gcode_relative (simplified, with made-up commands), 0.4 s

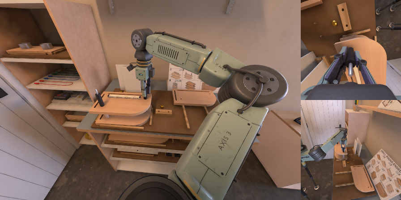R 679 74 175, 0 0 -100, -97 24 0, 20. Base. Head 5 40. Camera 241 7 488, 76 7 -64, 9 -100 0

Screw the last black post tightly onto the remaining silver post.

G91 G1 X-0.3 Y0.4 Z0.8 A0.0 B0.0 C18.4 S31.1
